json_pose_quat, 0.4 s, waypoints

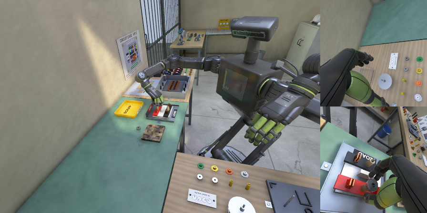R 482 -275 928, 1 1 -100, -62 78 0, 35, tips 15 22 124, 24 71 126, 6 73 125, -10 41 66, -22 39 59. L 337 372 1172, 0 0 -100, -100 0 0, 96, tips 15 12 123, 21 -106 124, 4 -106 125, -13 -107 122, -28 -104 102. Base. Camera 739 587 1537, -25 -78 -58, -93 36 -8
{"right": {"position": [0.482, -0.275, 0.928], "rotation": [0.007, -0.330, 0.944, 0.004], "gripper": 0.035, "thumb": [0.015, 0.022, 0.124], "index": [0.024, 0.071, 0.126], "middle": [0.006, 0.073, 0.125], "ring": [-0.010, 0.041, 0.066], "little": [-0.022, 0.039, 0.059]}, "left": {"position": [0.337, 0.372, 1.172], "rotation": [0.001, 0.707, -0.707, 0.000], "gripper": 0.096, "thumb": [0.015, 0.012, 0.123], "index": [0.021, -0.106, 0.124], "middle": [0.004, -0.106, 0.125], "ring": [-0.013, -0.107, 0.122], "little": [-0.028, -0.104, 0.102]}, "base": [0.000, 0.000, 0.000]}

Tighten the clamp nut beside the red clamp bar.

{"right": {"position": [0.484, -0.275, 0.929], "rotation": [0.008, -0.695, 0.719, -0.001], "thumb": [0.016, 0.021, 0.124], "index": [0.024, 0.072, 0.125], "little": [-0.021, 0.039, 0.059]}, "left": {"position": [0.337, 0.372, 1.171]}}
